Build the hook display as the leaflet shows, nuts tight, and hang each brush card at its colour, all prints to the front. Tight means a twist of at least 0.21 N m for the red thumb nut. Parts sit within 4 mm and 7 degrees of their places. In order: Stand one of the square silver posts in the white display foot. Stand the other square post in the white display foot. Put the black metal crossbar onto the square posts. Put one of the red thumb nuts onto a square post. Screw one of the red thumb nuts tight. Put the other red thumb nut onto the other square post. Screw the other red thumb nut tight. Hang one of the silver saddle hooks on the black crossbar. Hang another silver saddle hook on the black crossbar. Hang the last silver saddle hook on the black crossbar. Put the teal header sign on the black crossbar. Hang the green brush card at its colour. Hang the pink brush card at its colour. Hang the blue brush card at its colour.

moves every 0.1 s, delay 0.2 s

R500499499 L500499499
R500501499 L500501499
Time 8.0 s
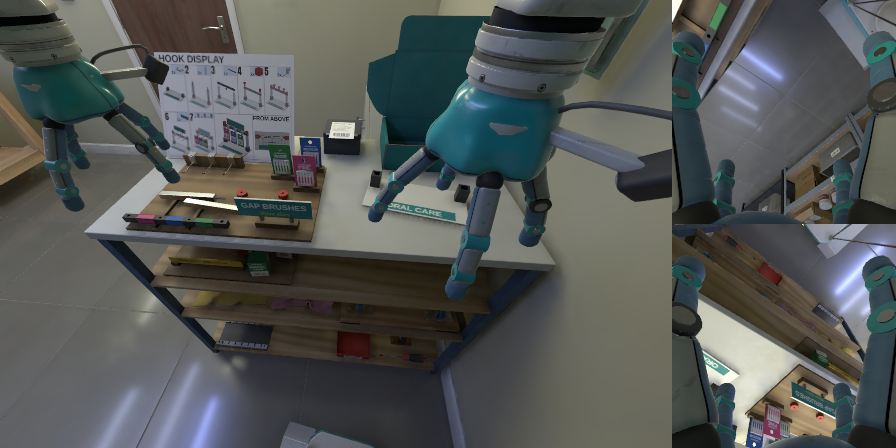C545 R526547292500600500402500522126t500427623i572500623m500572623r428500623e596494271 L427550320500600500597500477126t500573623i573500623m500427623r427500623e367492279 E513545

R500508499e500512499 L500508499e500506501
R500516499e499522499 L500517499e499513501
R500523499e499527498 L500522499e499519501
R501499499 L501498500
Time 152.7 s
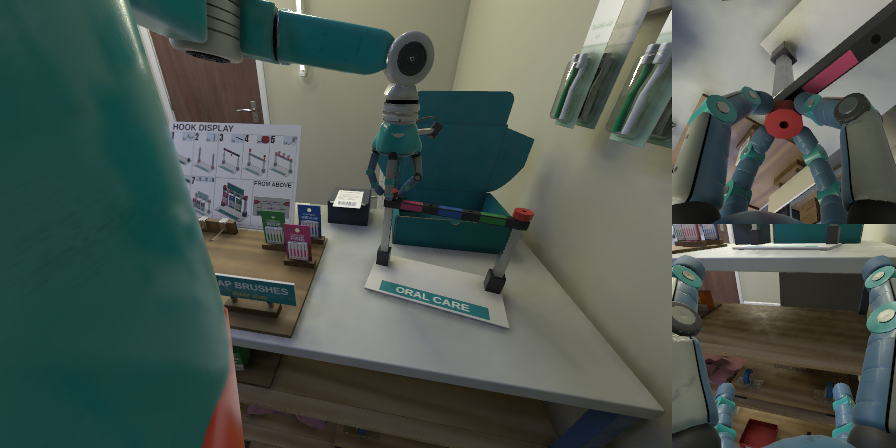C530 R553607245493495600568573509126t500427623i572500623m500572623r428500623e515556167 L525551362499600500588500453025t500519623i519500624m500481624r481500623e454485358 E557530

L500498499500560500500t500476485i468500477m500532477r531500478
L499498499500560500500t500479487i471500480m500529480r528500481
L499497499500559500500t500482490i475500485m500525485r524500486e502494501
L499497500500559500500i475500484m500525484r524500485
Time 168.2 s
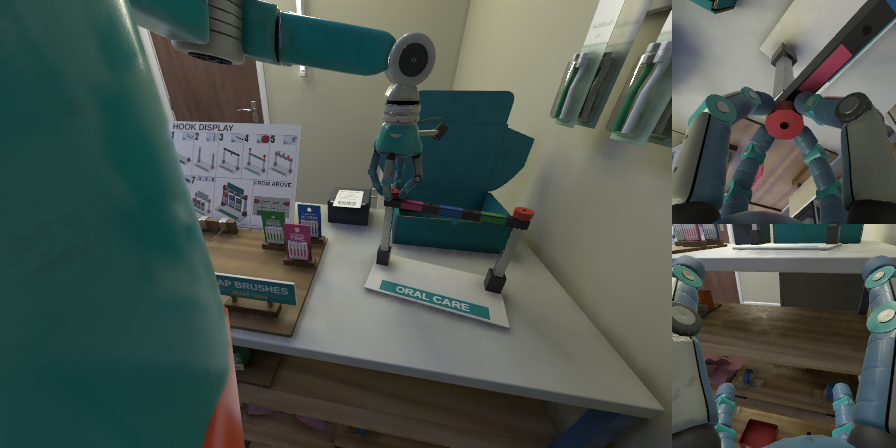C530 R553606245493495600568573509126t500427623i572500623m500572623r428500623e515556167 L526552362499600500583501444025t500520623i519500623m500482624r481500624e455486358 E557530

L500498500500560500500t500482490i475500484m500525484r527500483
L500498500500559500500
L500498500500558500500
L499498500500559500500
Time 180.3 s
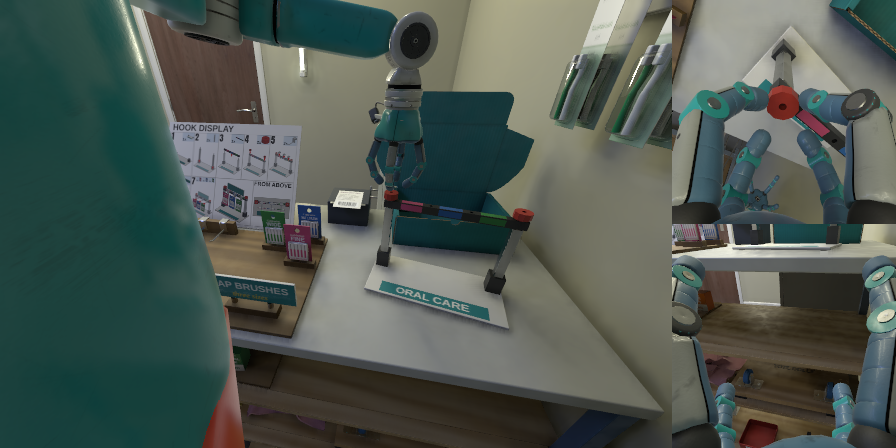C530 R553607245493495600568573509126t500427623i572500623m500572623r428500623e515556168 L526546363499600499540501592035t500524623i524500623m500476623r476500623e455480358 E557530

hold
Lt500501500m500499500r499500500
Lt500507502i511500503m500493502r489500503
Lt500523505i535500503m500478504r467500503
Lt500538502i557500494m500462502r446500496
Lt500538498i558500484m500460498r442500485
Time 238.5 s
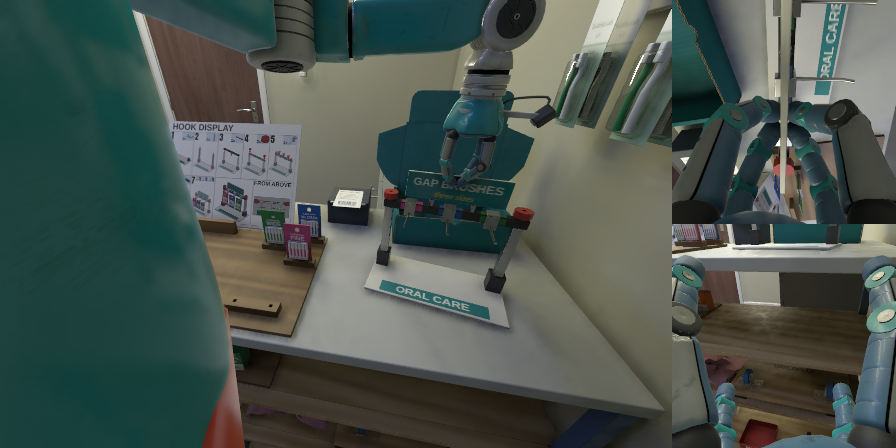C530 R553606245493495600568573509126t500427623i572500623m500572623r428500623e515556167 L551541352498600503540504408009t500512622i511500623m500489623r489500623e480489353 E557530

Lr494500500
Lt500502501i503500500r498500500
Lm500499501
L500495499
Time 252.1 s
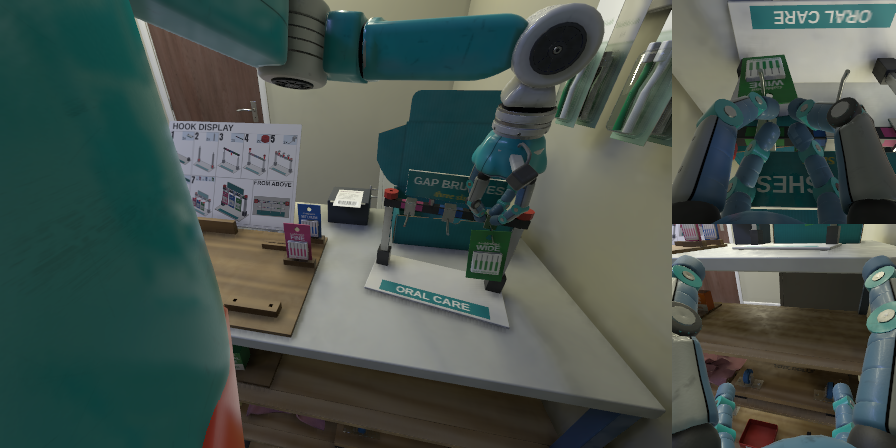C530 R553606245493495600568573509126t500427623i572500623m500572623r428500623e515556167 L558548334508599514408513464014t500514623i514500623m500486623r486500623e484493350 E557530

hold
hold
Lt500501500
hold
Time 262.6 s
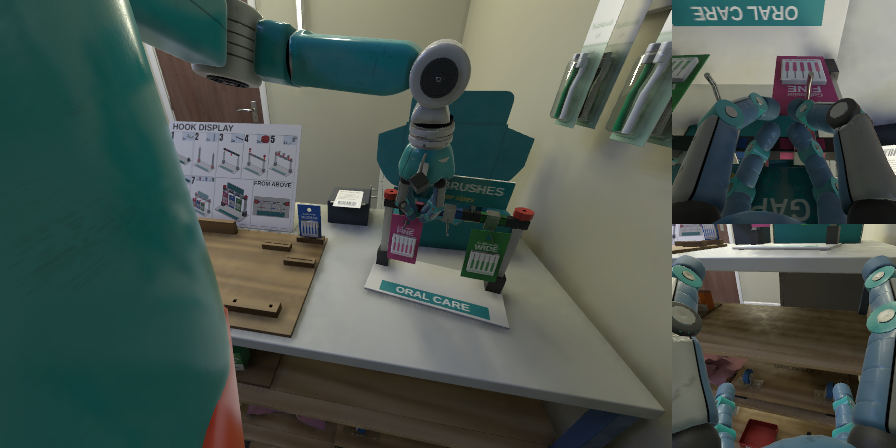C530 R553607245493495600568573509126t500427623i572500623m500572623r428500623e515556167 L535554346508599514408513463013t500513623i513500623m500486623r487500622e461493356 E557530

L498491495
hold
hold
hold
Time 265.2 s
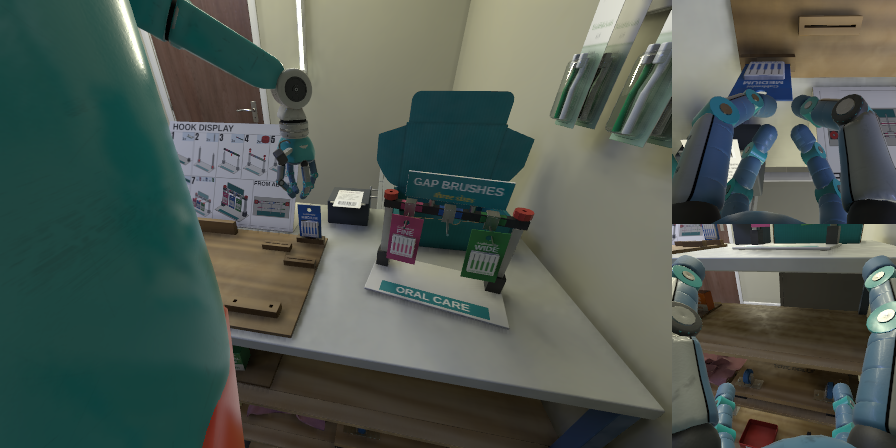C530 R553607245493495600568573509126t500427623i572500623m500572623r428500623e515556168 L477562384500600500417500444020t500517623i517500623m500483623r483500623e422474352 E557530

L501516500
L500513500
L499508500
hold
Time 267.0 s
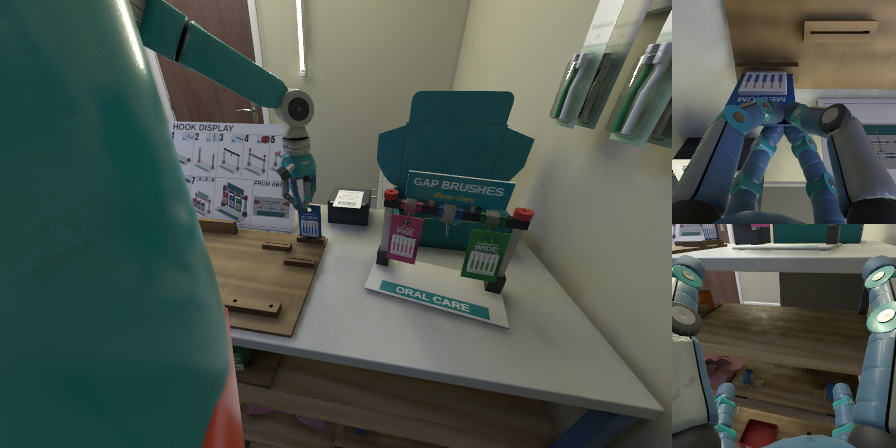C530 R554607245493495600568573509126t500427623i572500623m500572623r428500623e515556167 L477570384500600499417499444002t500508623i508500623m500493623r493500623e424479353 E557530

L500486500t500478482r534500467
L500482500
L499482499
L499485499
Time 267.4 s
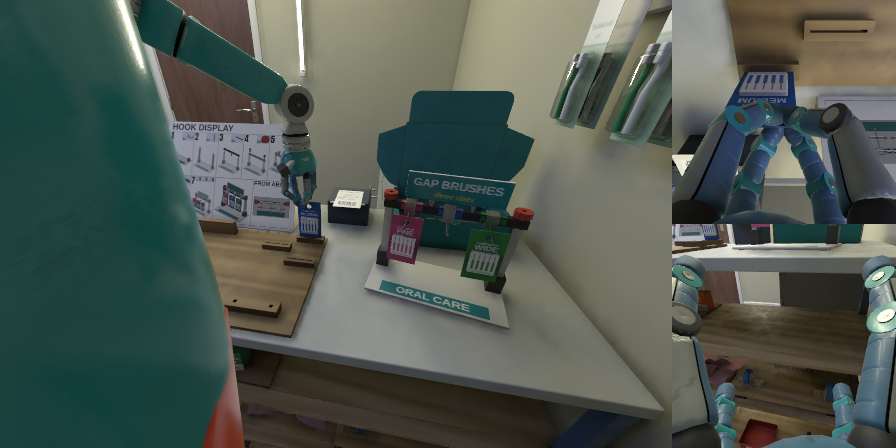C530 R553607245493495600568573509126t500427623i572500623m500572623r428500623e515556167 L477566384500600499417499444000t500507621i507500622m500494623r494500623e423476353 E557530

L500490500
hold
hold
hold
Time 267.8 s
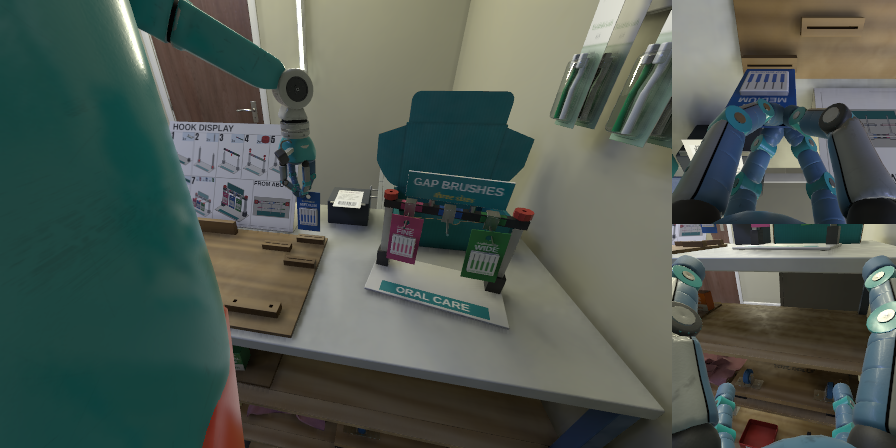C530 R554607245493495600568573509126t500427623i572500623m500572623r428500623e515556167 L477561384500600499417499444000t500507621i507500622m500494623r494500623e422474352 E557530

hold
L505495493498503501500
L512491485496506502500
L522487475495509503500
L529484465494511504500
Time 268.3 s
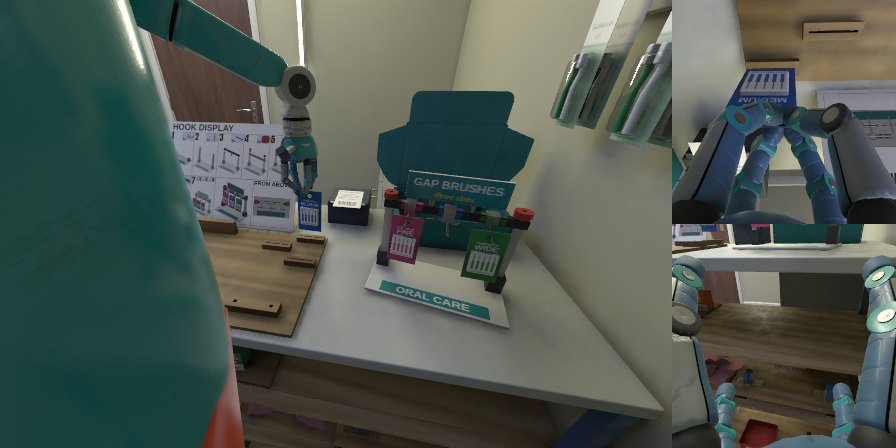C530 R554607245493495600568573509126t500427623i572500623m500572623r428500623e515556167 L480559381498600496415496447000t500507621i507500622m500494623r494500623e423474353 E557530

L535484459494510504500e521508508
L538486457494509503500e525509508
L540488456496508501500
L541491456497506500500
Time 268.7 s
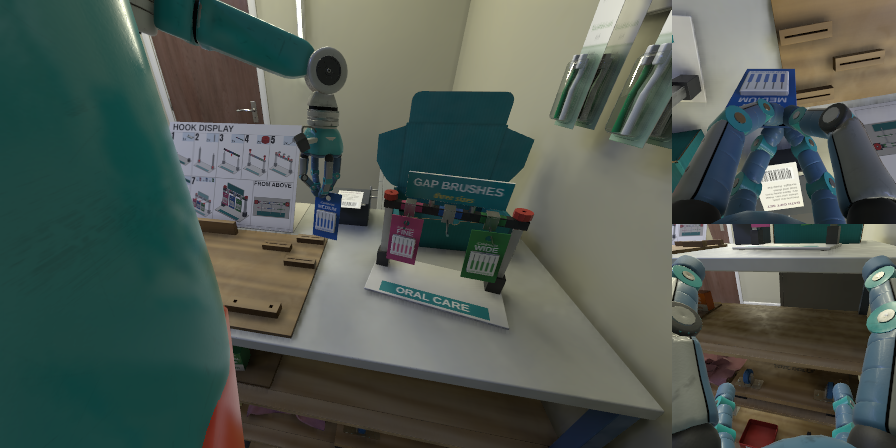C530 R553607245493495600568573509126t500427623i572500623m500572623r428500623e515556168 L492554366492599489409488460000t500507621i507500622m500494623r494500623e428477355 E557530

L543493457498504499500
L544496459500503499500
L546500461502501497500
L547504465503499496500
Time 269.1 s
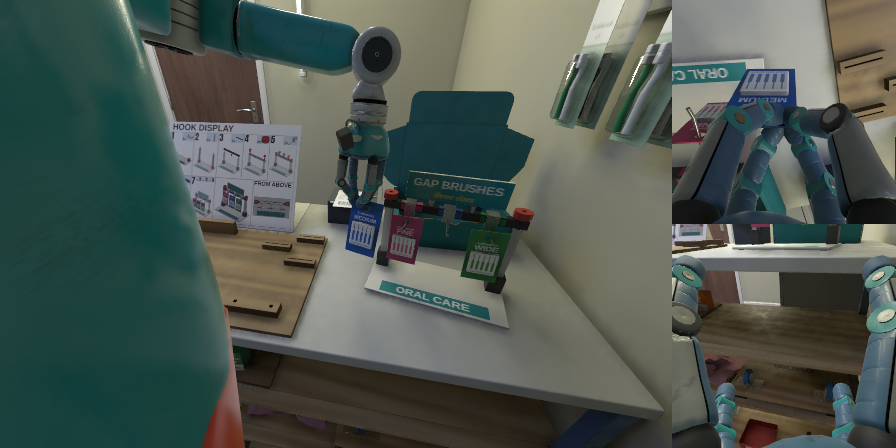C530 R554607245493495600568573509126t500427623i572500623m500572623r428500623e515556167 L510551348491599487406487468000t500507621i507500622m500494623r494500623e442483357 E557530

L546510473505498495500
L543514481507497494500
L533513490507497494500
L520509496505497495500
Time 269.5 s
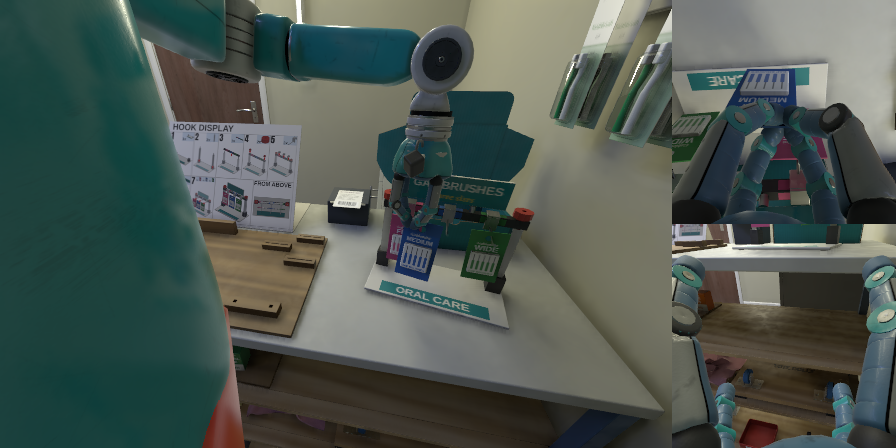C530 R553607245493495600568573509126t500427623i572500623m500572623r428500623e515556167 L531554334497600493406495466000t500507621i507500622m500494623r494500623e460492356 E557530

L509505499
L502501500
hold
hold
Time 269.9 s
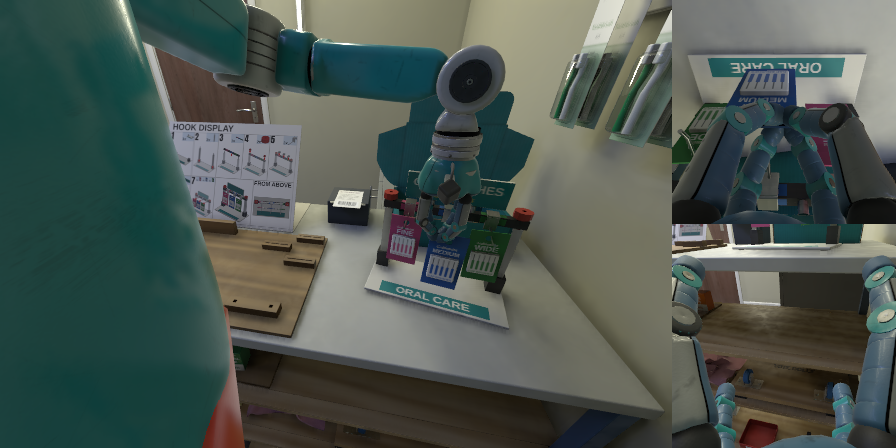C530 R553607245493495600568573509126t500427623i572500623m500572623r428500623e515556167 L539558333503600499407502463000t500507621i507500622m500494623r494500623e468496354 E557530

L500498503501500499500
L500497506
L500497507501501499500
L501498507
L503500509503500499500
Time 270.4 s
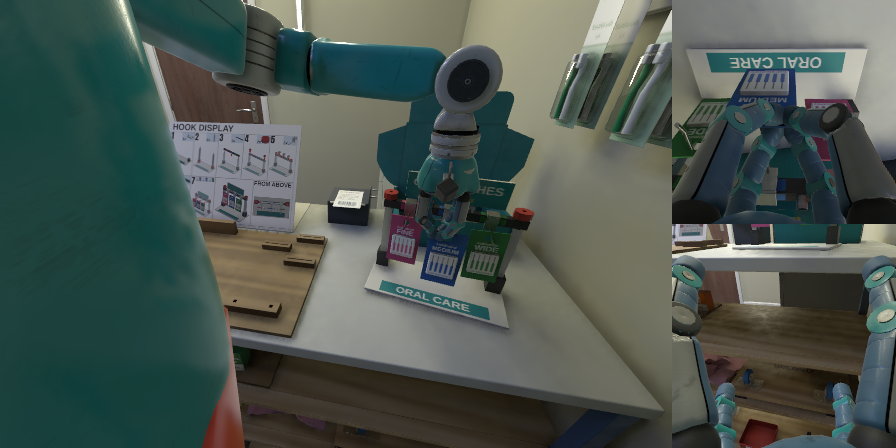C530 R553607245493495600568573509126t500427623i572500623m500572623r428500623e515556167 L539557335504600500407504464000t500507621i507500622m500494623r494500623e468496354 E557530

L504502511505500498500
L505502513507500497500
L505501515508500497500
L505501513506500498500t500479484i466499468m501535466r534499467
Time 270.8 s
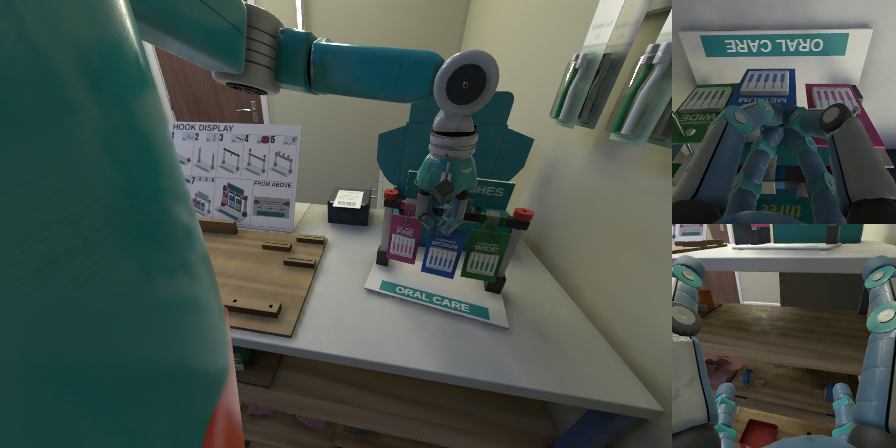C530 R553607245493495600568573509126t500427623i572500623m500572623r428500623e515556167 L541558340507600507407509464000t500507621i507500622m500494623r494500623e468496354 E557530

L503501508504500499500
L501500504
L500499501
hold
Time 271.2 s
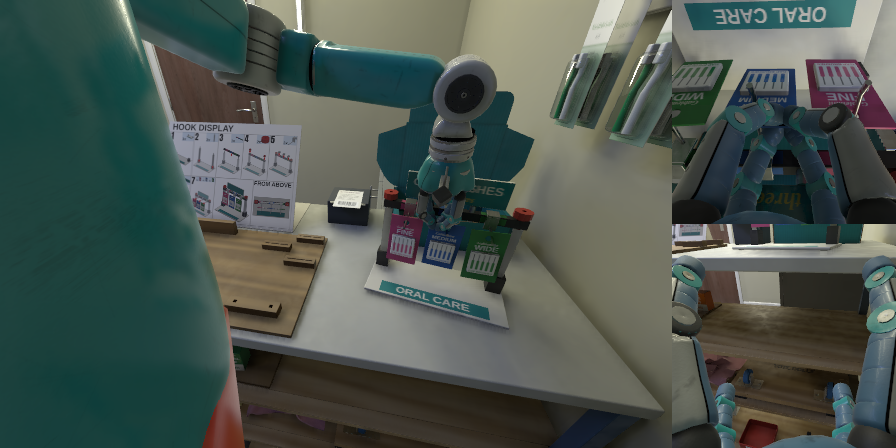C530 R553607245493495600568573509126t500427623i572500623m500572623r428500623e515556167 L543559344509599513407513465000t500507621i507500622m500494623r494500623e468496354 E557530

hold
Lt500488493i480499487m501521486r520499486
Lt500500499i499500500m500501500r501500500
Lt500501500i501500500m500499500r499500500
Lt500502500i503500500m500498500r498500500
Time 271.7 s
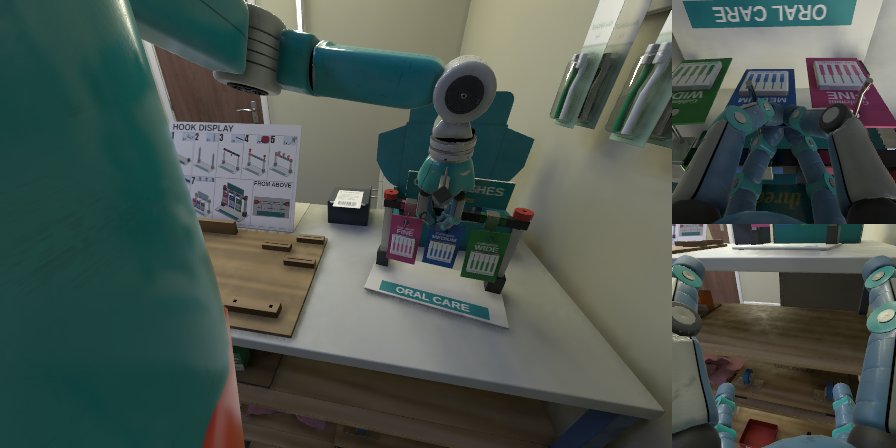C530 R553607245493495600568573509126t500427623i572500623m500572623r428500623e515556167 L543559344509599514407513465000t500507622i507500622m500493623r494500623e468496354 E557530

Lt500503499i503500499m500497499r497500499
hold
Li502500499m500498499r498500499
Lt500501500i502500500
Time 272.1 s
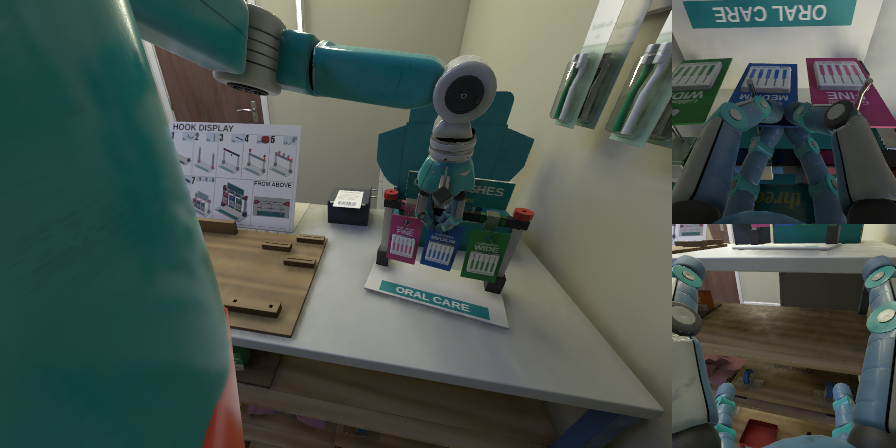C530 R553607245493495600568573509126t500427623i572500623m500572623r428500623e515556167 L543559344509599514407513465008t500511621i511500622m500490623r490500623e468496354 E557530

L500497499t500500501m500497500r497500500
L499493499t500501501i502500501
L498486497r497500501
L497479494t500502501e499489503
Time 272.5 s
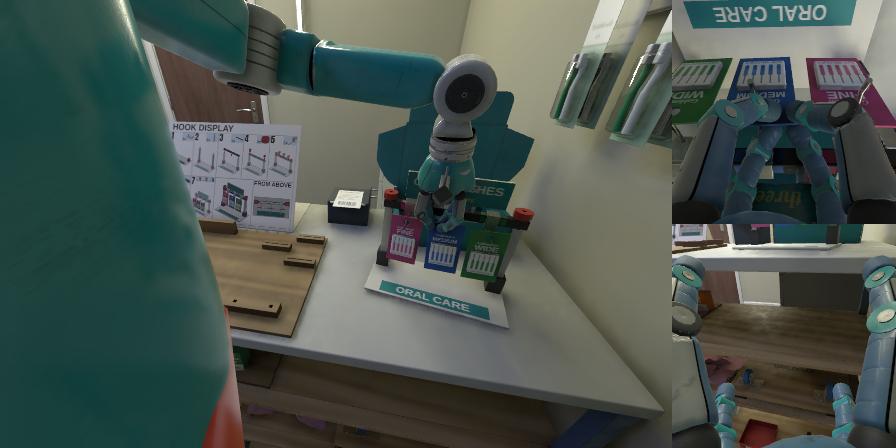C530 R553607245493495600568573509126t500427623i572500623m500572623r428500623e515556167 L543558344509599514407513465011t500512622i513500622m500488623r488500622e468495354 E557530

L497477492m500499500e500487503
L497481492
L498487493
hold
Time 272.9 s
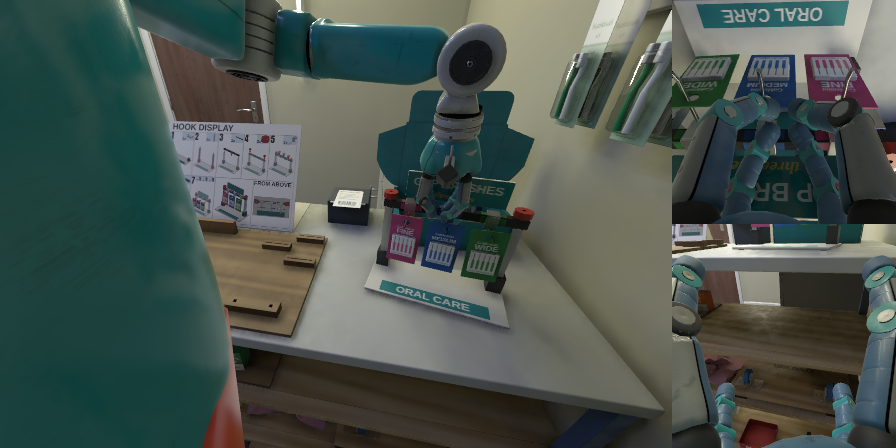C530 R554607245493495600568573509126t500427623i572500623m500572623r428500623e515556167 L542551342509599514407513465014t500514623i513500623m500486623r486500623e468491355 E557530

L499498499
L499499500
hold
L499494499t500509500i509500500m500491500r491500500
L498485497t500517500i518500500m500483500r483500500
L497471493t500516500m500483500r484500500
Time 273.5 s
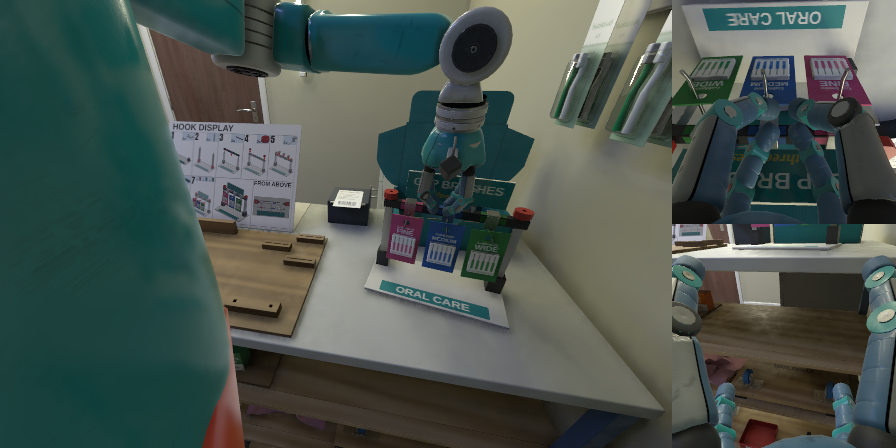C530 R553607245493495600568573509126t500427623i572500623m500572623r428500623e515556167 L541548341509599514407513465015t500514623i514500623m500486623r486500623e468490356 E557530

L496456489
L495448486
L494445484
L494453484499500500500
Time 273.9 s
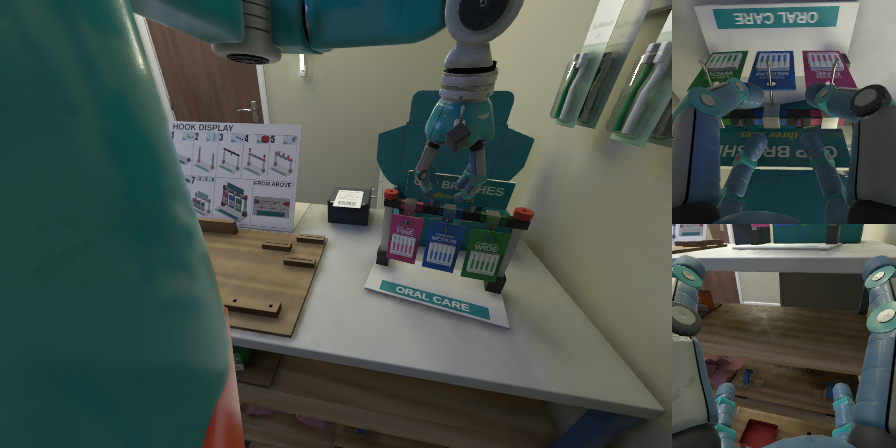C530 R553607245493495600568573509126t500427623i572500623m500572623r428500623e515556167 L540537338509599514407513465047t500530623i529500623m500470623r471500623e468485356 E557530

L495467488
L496480493
L498491497
hold
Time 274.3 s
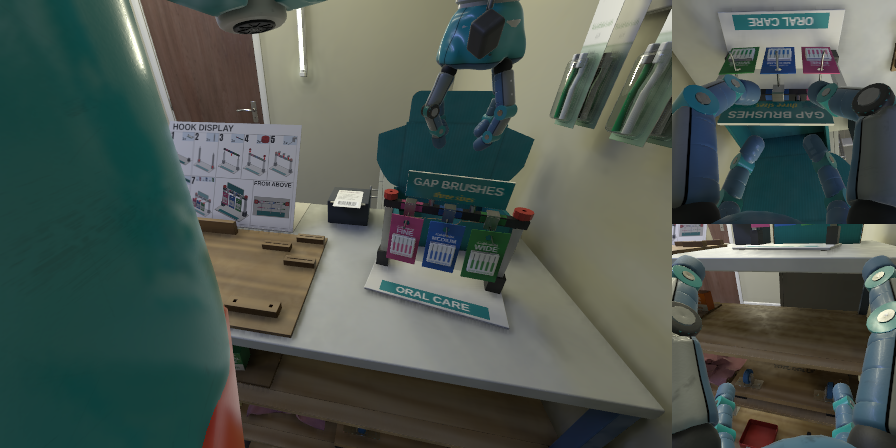C530 R553607245493495600568573509126t500427623i572500623m500572623r428500623e515556168 L538518332509599513407513465050t500532623i531500623m500468623r469500623e469476357 E557530

hold
hold
hold
hold
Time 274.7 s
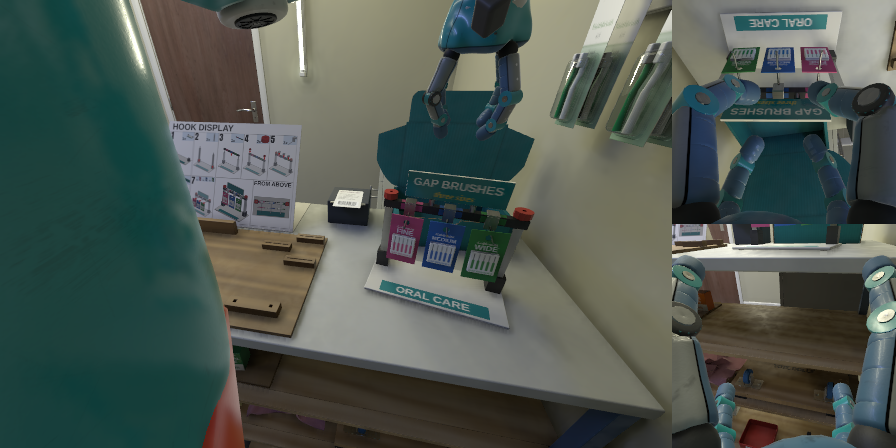C530 R553607245493495600568573509126t500427623i572500623m500572623r428500623e515556167 L538516331509599513407513465050t500532623i531500623m500468623r469500623e469475357 E557530

hold
hold
hold
hold
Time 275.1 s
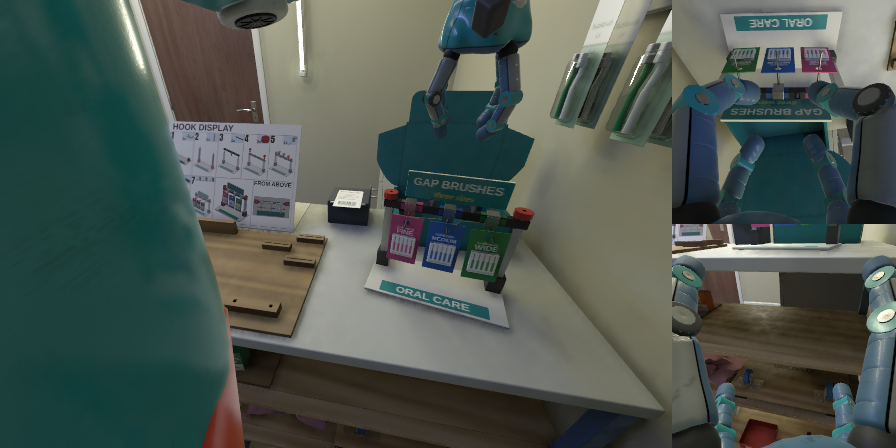C530 R553607245493495600568573509126t500427623i572500623m500572623r428500623e515556167 L538516331509599513407513465050t500532623i531500623m500468623r469500623e469475357 E557530

hold
hold
hold
hold
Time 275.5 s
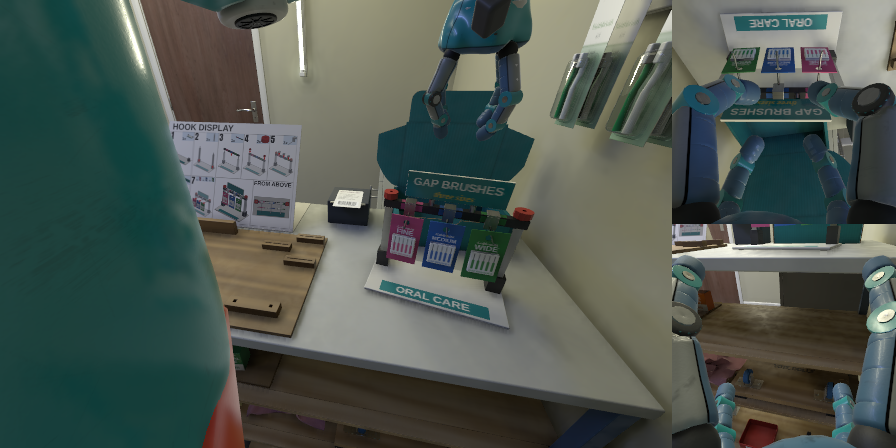C530 R553607245493495600568573509126t500427623i572500623m500572623r428500623e515556167 L538516331509599513407513465050t500532623i531500623m500468623r469500623e469475357 E557530

done
